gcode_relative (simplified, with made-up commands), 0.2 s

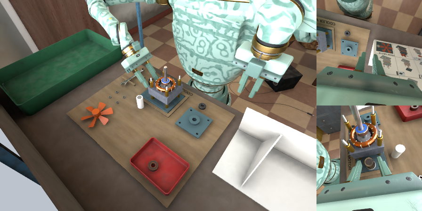R 396 -72 884, 0 71 -71, 100 0 0, 46. L 354 260 1011, 1 1 -100, -1 100 1, 21. Base. Camera 777 320 1375, -47 -44 -76, -66 75 -3

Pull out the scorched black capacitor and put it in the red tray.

T1 G91 G1 X0.7 Y1.0 Z-1.5
